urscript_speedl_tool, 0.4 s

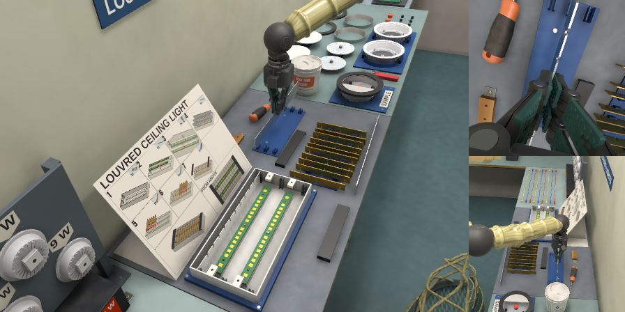R 86 718 1049, -1 100 0, 88 1 -47, 1. Camera 812, -5 66 75, 100 8 0

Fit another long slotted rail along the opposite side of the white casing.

speedl(in_tool([-0.181, 0.079, -0.045, 0.00, 0.00, 0.00]), a=5)
rq_move(255)
